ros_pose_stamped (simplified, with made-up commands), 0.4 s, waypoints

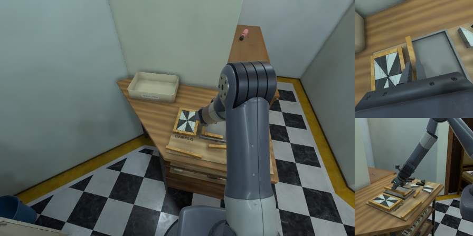R 621 109 74, 63 -3 -78, -6 -100 -1, 14. Base. Camera 18 167 750, 65 11 -76, 16 -99 0
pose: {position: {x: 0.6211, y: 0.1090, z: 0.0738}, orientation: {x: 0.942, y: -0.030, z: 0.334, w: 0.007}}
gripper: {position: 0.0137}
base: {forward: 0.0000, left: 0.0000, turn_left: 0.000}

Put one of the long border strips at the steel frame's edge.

pose: {position: {x: 0.6601, y: 0.1048, z: 0.0664}, orientation: {x: 0.935, y: -0.030, z: 0.353, w: 0.008}}
gripper: {position: 0.0064}
base: {forward: 0.0001, left: 0.0001, turn_left: 0.000}
